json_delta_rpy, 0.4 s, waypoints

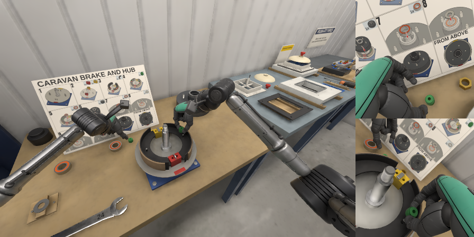R 525 -89 124, -5 9 -99, 80 61 1, 6, tips 15 33 124, 16 62 125, 7 45 63, -10 42 56, -22 41 51. L 591 148 64, 15 -31 -94, -91 -41 -1, 26, tips 15 -18 124, 16 -75 125, 6 -44 74, -10 -40 66, -21 -39 60. Base. Head -8 32. Camera 151 -13 491, 76 -12 -64, -14 -99 2

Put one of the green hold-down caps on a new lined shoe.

{"right": {"position": {"x": -10.4, "y": -6.5, "z": 0.4}, "rotation": {"roll": 0.0, "pitch": -0.4, "yaw": -13.6}, "grip": 0.00, "thumb": {"thumb_x": 1.7, "thumb_y": 15.7, "thumb_z": -5.0}, "index": {"index_x": 2.8, "index_y": -14.8, "index_z": -5.3}, "middle": {"middle_x": 0.0, "middle_y": -0.1, "middle_z": 0.0}, "ring": {"ring_x": -0.6, "ring_y": 0.4, "ring_z": -0.4}, "little": {"little_x": 0.4, "little_y": 0.1, "little_z": -0.1}}, "left": {"position": {"x": 0.1, "y": 0.3, "z": 0.0}, "grip": 0.27, "thumb": {"thumb_x": 0.1, "thumb_y": 0.1, "thumb_z": 0.0}, "index": {"index_x": 0.0, "index_y": -0.1, "index_z": 0.0}, "middle": {"middle_x": 0.7, "middle_y": -0.2, "middle_z": -0.3}, "ring": {"ring_x": 0.2, "ring_y": -0.5, "ring_z": -0.5}, "little": {"little_x": 0.4, "little_y": -0.3, "little_z": -0.5}}}
